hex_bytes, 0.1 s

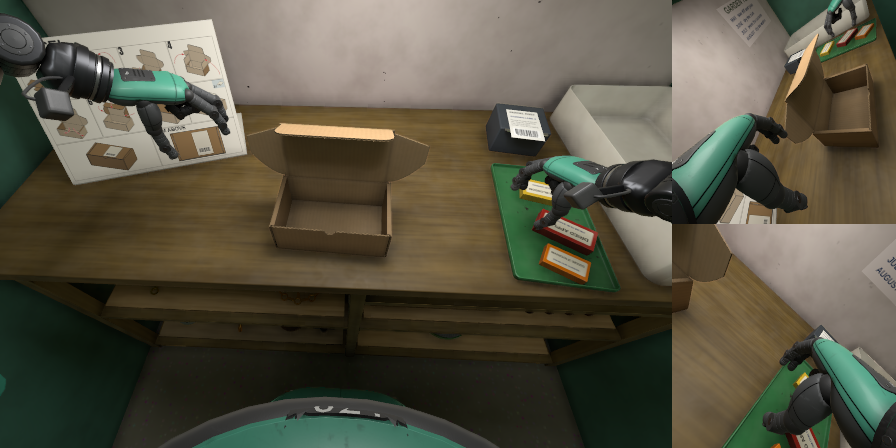R 353 423 346, -4 99 13, -13 -14 98, 68, tips 15 5 124, 23 88 125, 6 88 125, -10 40 66, -21 39 59. L -238 329 414, 16 98 10, -85 19 -49, 80, tips 15 1 125, 24 -94 126, 6 -94 126, -10 -40 66, -21 -39 59. Base. Head 3 50. Camera 540, 0 82 58, 100 0 0

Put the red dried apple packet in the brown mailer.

71880E8037FE80495C49B8008008008008008008008008008008008008008008007D88388177FF8258D72B8800800800800800800800800800800800800800800800800800800800800
